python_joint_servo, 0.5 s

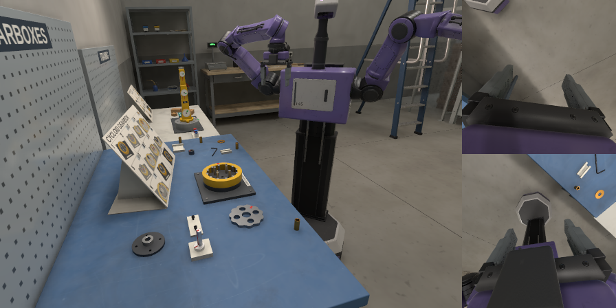R joints 152 42 70 114 101 118 -153, 337 -121 336, 0 0 -100, 0 -100 0, 94. L joints 154 10 -59 82 45 -91 -35, 369 612 270, 0 0 -100, 0 100 0, 94. Torso joints 720. Base. Camera 1421 237 514, -80 -43 -41, -46 89 -3
right.servo_j([2.658, 0.725, 1.229, 1.985, 1.759, 2.051, -2.671])
right.gripper.move(0.094)
left.servo_j([2.681, 0.175, -1.032, 1.432, 0.786, -1.588, -0.618])
left.gripper.move(0.094)
torso.move(0.720)
base.move(0.000, 0.000, 0.000)

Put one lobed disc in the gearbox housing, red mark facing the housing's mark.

right.servo_j([2.658, 0.725, 1.229, 1.984, 1.760, 2.052, -2.671])
base.move(0.134, 0.000, 0.002)
